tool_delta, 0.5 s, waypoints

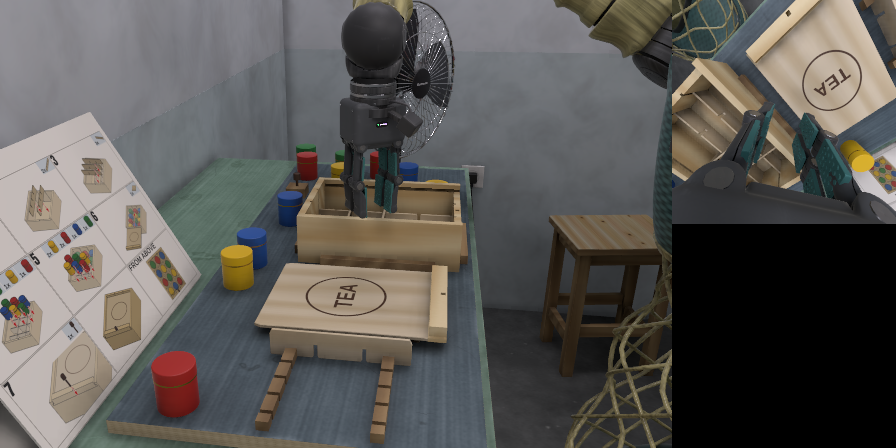R 50 323 881, 0 100 1, -91 0 -42, 36. Base. Camera 469, 0 38 92, 100 1 0

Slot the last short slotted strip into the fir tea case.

R606579498499500434500 B500500500
